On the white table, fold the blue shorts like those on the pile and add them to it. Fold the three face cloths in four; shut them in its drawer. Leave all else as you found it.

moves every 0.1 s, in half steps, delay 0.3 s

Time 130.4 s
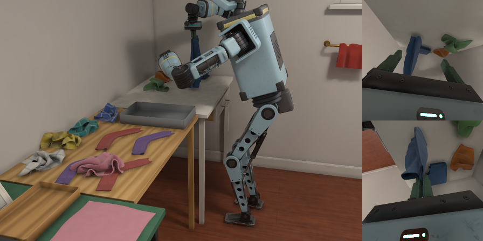C521 R519592881505598519404500527005e580545913 L489627806521558579403500526101e500606689

R515498501500502500500 L509498503500502500500 B503500504
R509500501 L506498504 B503500503
R504500501 L503500501e499494498
hold
hold
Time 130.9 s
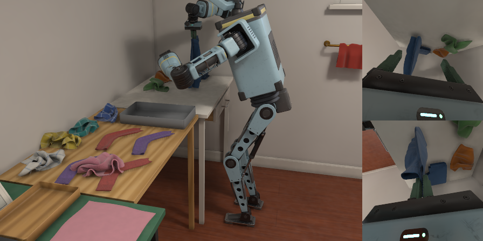C521 R519592881505598519404500527005e578546915 L489627806521558579403500526101e499607689

hold
hold
hold
hold
hold
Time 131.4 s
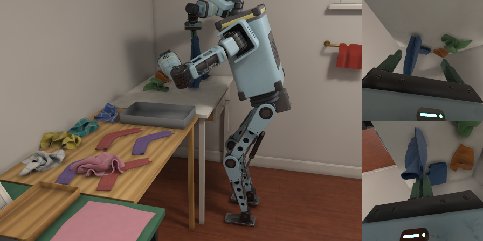C521 R519592881505598519404500527005e578545915 L489627806521558579403500526101e499606689

hold
hold
hold
hold
hold
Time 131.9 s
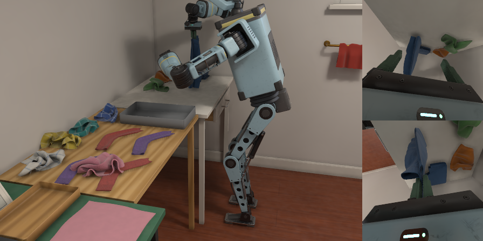C521 R519592881505598519404500527005e578545915 L489627806521558579403500526101e499606689

hold
hold
hold
hold
hold
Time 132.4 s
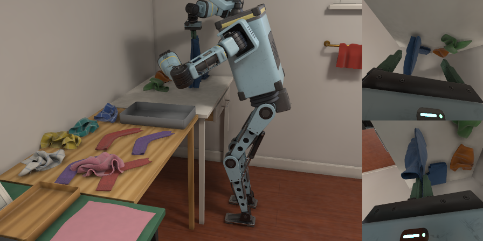C521 R519592881505598519404500527005e578545915 L489627806521558579403500526101e499606689

hold
hold
hold
hold
hold
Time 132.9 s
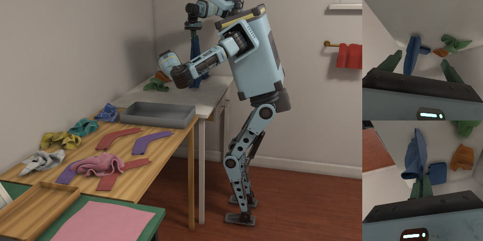C521 R519592881505598519404500527005e578545915 L489627806521558579403500526101e499606689

R508492512501500502500
R516484522501500504500
R520478529502500506500
R521478533502500506500
R523480537502500506500
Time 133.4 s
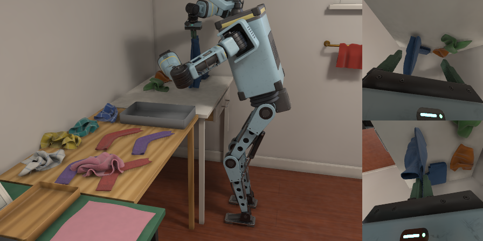C521 R520591882504598519404499527005e581546916 L488627806521558579403500526101e499606689

R524482541502500506500
R521484546502500506500
R518486549502502506500
R519490551502502508500
R517492553502500508500
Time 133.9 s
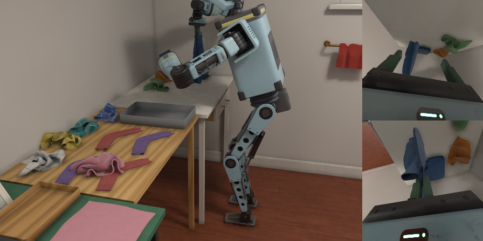C521 R526586893499598520404493527005e593550920 L489627806521558579403500526101e499606689

R519492557502500506500
R519494559502500506500
R519494559502500508500
R519496559502500508500
R519496557502500506500
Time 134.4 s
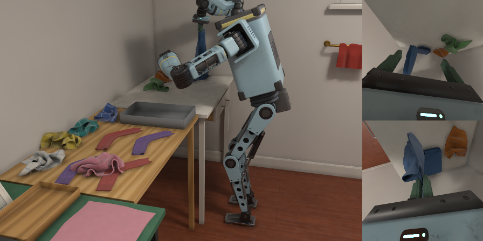C521 R531583908493597522405487527005e604556922 L489627806521558579403500526101e499606689

R518498555502500506500
R518498555502500506500
R517498553
R514500550
R510504549503500501500
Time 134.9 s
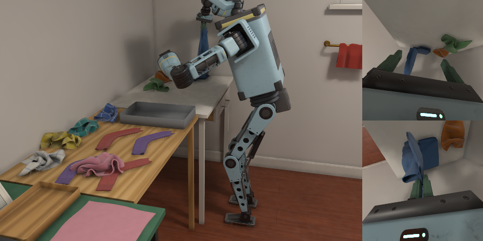C521 R536582924487596523406481527005e613562922 L489627806521558579403500526101e499606689

R505504549
R502504546
R502504539
R502504533
R500502521
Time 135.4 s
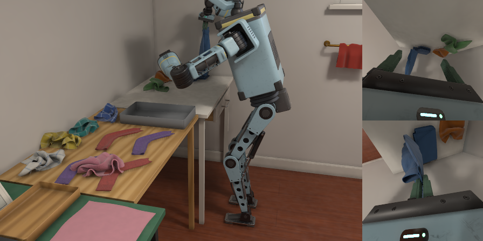C521 R539583938486596524406480526005e616564922 L489627806521558579403500526101e499606689

hold
R499498498501500502500
R499498498
hold
R500500500
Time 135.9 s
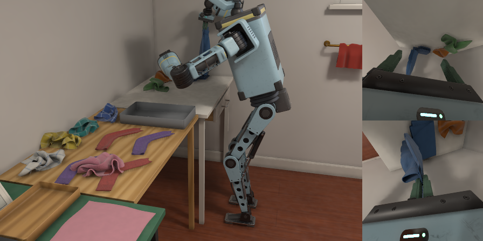C521 R539584944486596524406480526005e616564922 L489627806521558579403500526101e499606689

hold
hold
R492502501
R482506504
R477510506497500499500
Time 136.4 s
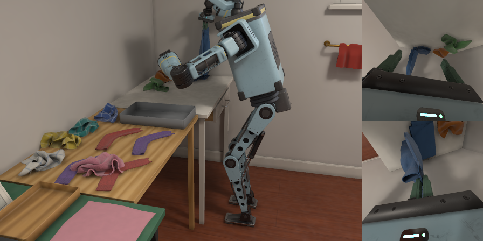C521 R539584943485596524406479526005e616564922 L489627806521558579403500526101e499606689

R473510507
R471510507499500498500
R471510507
R471512509
R470512510499502498500
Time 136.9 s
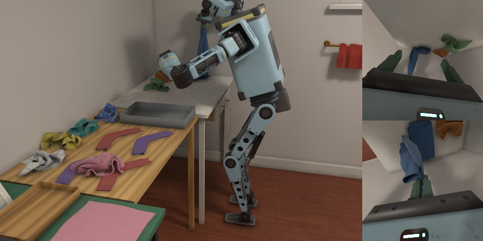C521 R534586945486596523406480527005e611562922 L489627806521558579403500526101e499606689

R467514509499502496500
R467514509499500496500
R467514509499500496500
R467514509498500494500
R467516509500500494500
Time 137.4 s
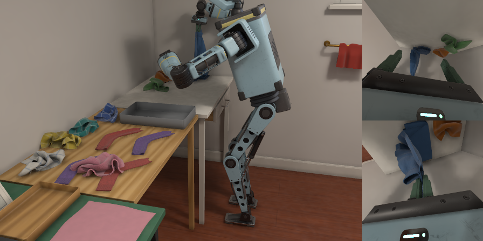C521 R525590947489597522405483527005e602560922 L489627806521558579403500526101e499606689

R467516509501500496500
R469516508499500496500
R473518509e469490495
R473518509499500498500
R475516506
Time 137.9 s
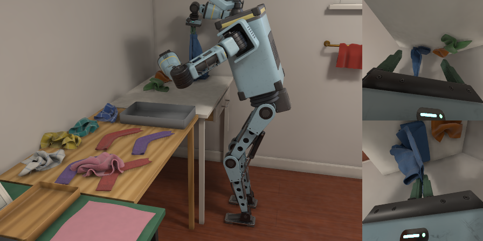C521 R516594950494598521404489527005e591558921 L489627806521558579403500526101e499606689

R477520506499500498500
R479518507
R481516506499500498500
R484514503
R492508501
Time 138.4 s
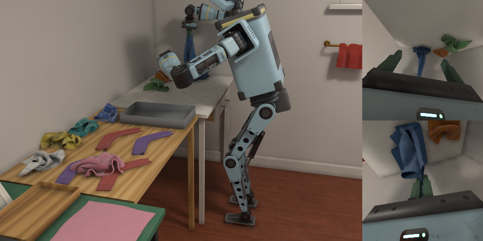C521 R509600952497598520404491527005e584557920 L489627806521558579403500526101e499606689

R498502501
hold
hold
hold
R500498500499500498500
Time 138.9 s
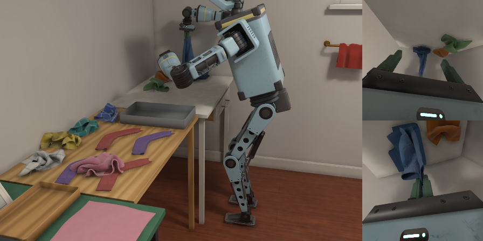C521 R507602952497598520404492527005e581558919 L489627806521558579403500526101e499606689

hold
hold
R500500500
hold
hold
